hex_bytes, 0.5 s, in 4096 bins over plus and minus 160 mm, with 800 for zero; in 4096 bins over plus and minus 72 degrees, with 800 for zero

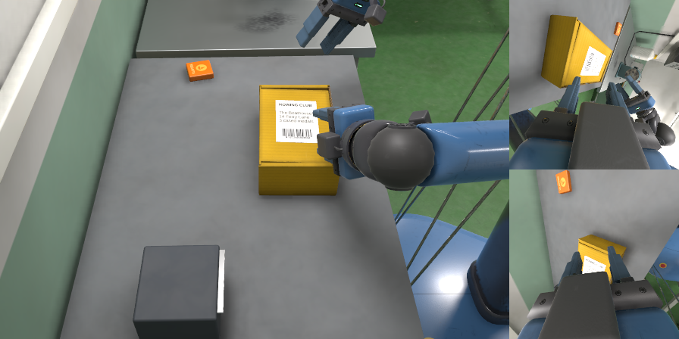R 109 545 843, -53 85 1, 80 49 33, 50. L 106 556 608, -26 55 79, -13 -84 53, 50. Base. Camera 1504, -1 73 69, 100 1 0

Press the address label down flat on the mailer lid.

done
